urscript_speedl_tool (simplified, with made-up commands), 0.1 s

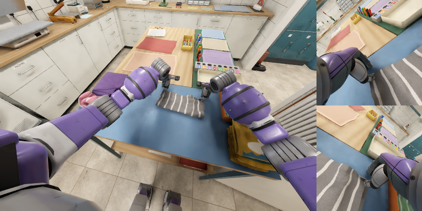R 269 479 415, -2 100 -6, 33 7 94, 23, tips 15 28 124, 21 65 125, 4 66 125, -12 66 122. L 50 479 493, -2 100 -7, -28 -7 -96, 23, tips 15 -28 124, 21 -66 126, 4 -66 125, -12 -66 122. Base. Camera 502, 0 80 60, 100 0 0

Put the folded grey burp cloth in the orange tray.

right: speedl(in_tool([0.000, -0.001, -0.020, 0.00, 0.02, 0.26]), a=5)
right: rq_move(192)
right: set_thumb([0.001, -0.013, 0.001])
right: set_index([0.002, 0.017, 0.004])
right: set_middle([-0.005, 0.009, -0.003])
right: set_ring([0.000, 0.020, 0.000])
left: speedl(in_tool([0.000, 0.000, -0.036, 0.10, 0.01, 0.13]), a=5)
left: rq_move(193)
left: set_thumb([0.000, 0.000, 0.000])
left: set_index([0.000, -0.010, 0.000])
left: set_middle([0.000, -0.011, 0.000])
left: set_ring([0.001, -0.017, 0.001])
set_base([0.000, 0.000, 0.00])
